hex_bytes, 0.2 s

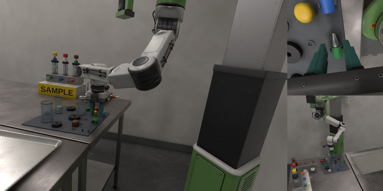R -209 324 771, 0 100 0, 99 0 -11, 35. Base. Camera 373, 3 24 97, 99 -12 0

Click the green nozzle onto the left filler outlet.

80A8088EA800800800A20800800800
